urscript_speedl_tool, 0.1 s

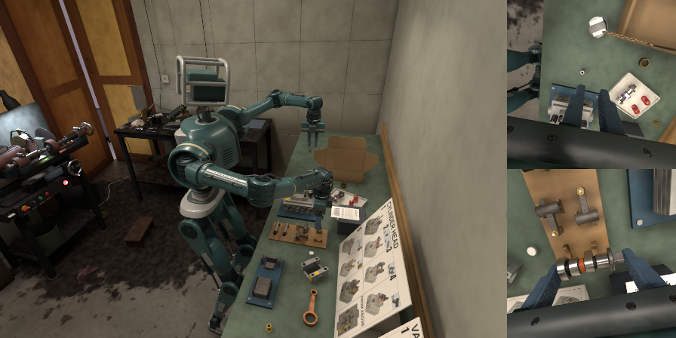R 229 794 915, -1 100 0, 29 0 96, 84. L 260 631 1293, 0 100 -1, 96 0 -28, 20. Base. Camera 882, -3 51 86, 100 6 0

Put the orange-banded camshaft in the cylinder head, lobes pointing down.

speedl(in_tool([0.111, 0.194, -0.242, 0.00, 0.00, 0.00]), a=5) # right
rq_move(84) # right
speedl(in_tool([0.000, 0.000, 0.000, 0.00, 0.00, 0.00]), a=5) # left
rq_move(209) # left
set_base([0.000, 0.000, 0.00])
